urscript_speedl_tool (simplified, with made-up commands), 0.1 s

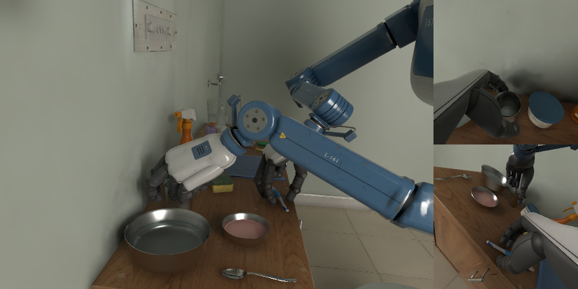R 192 391 809, 0 100 3, -99 0 -15, 31, tips 21 40 177, 34 92 178, 9 93 178, -14 57 94, -31 56 85. L -77 339 726, -21 85 49, 92 0 39, 94, tips 21 -9 177, 33 -124 178, 9 -125 178, -14 -57 94, -30 -56 85. Camera 413, 1 29 96, 100 -4 0

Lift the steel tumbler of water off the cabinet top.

right: speedl(in_tool([0.000, 0.000, -0.010, 0.00, 0.00, 0.00]), a=5)
right: rq_move(210)
right: set_thumb([0.001, 0.030, 0.000])
right: set_index([0.000, -0.029, 0.000])
right: set_middle([0.000, -0.030, 0.000])
right: set_ring([0.000, 0.000, 0.000])
right: set_little([0.000, 0.000, 0.000])
left: speedl(in_tool([-0.001, 0.000, 0.000, 0.00, 0.00, 0.00]), a=5)
left: rq_move(91)
left: set_thumb([0.000, -0.030, 0.000])
left: set_index([0.000, 0.030, 0.000])
left: set_middle([0.000, 0.040, 0.000])
left: set_ring([0.000, 0.000, 0.000])
left: set_little([0.000, 0.000, 0.000])
